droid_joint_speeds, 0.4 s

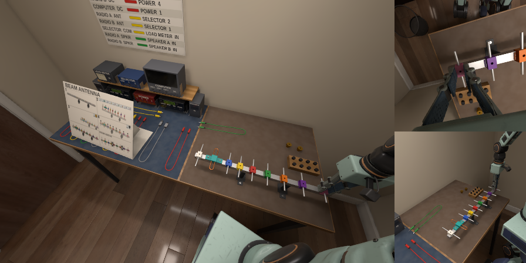R joints 34 19 16 124 -9 38 -28, 394 -135 117, 0 0 -100, -26 96 0, 19. Torso joints 346. Head 33 52. Camera -17 176 676, 52 34 -78, 55 -84 0

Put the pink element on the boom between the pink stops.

[0.00, 0.00, 0.00, 0.00, 0.00, 0.00, 0.00, 0.76, 0.000, 0.00, 0.00]
